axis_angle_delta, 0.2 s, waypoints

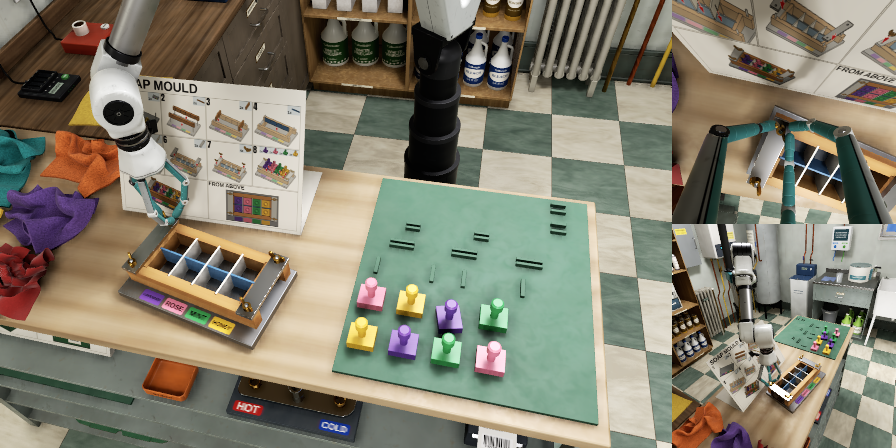R -95 -769 82, 0 -1 -100, 97 24 0, 18, tips 0 -19 200, 13 7 199, -2 12 197. Base. Camera 708 -1007 914, -49 42 -76, 70 71 -6

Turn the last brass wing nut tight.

position: 0.2 0.2 -0.2; rotation: 0.03 -0.01 -1.00 18.9; gripper: 1.7; thumb: 0.0 0.5 -0.2; index: -0.1 0.0 0.0; middle: -1.0 -0.4 0.3
base: 0.0 0.0 0.0
